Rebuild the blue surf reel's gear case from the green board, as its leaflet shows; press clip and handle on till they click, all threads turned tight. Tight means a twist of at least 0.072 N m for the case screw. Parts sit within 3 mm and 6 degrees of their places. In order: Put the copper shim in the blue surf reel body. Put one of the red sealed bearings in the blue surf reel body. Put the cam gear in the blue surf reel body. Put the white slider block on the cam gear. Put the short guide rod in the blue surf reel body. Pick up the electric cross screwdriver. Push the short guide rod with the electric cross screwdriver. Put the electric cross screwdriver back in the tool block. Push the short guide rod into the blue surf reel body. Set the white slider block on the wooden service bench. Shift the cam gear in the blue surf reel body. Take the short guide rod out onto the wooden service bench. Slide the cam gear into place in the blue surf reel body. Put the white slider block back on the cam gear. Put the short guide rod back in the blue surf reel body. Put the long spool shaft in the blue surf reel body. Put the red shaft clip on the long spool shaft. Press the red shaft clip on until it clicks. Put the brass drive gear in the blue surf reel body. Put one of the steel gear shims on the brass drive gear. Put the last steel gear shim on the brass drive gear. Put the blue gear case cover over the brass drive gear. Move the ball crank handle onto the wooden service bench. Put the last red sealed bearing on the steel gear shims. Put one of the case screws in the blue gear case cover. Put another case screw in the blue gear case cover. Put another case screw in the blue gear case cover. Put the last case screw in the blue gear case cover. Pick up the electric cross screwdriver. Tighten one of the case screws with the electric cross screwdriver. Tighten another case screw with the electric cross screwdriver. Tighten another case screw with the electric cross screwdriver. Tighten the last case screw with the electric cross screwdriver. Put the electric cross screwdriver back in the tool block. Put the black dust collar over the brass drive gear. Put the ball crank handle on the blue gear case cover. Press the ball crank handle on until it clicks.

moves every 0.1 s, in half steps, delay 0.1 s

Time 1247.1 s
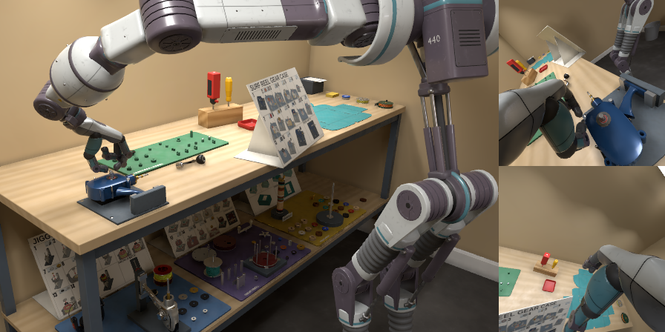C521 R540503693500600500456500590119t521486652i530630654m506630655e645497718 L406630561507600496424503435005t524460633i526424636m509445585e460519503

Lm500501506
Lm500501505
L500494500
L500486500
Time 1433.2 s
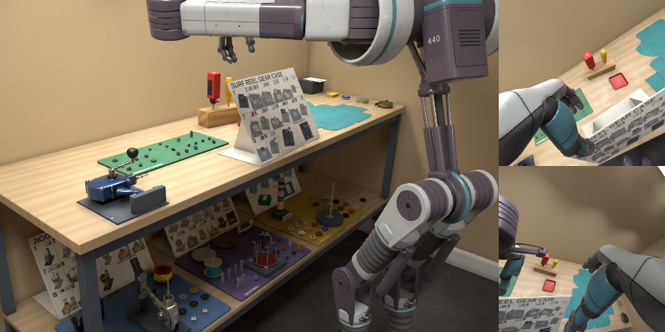C521 R540503693500600500456500590119t521486652i530630654m506630655e645497718 L494560672537588470569453445074t521489653i530395655m506395655e449521568

done
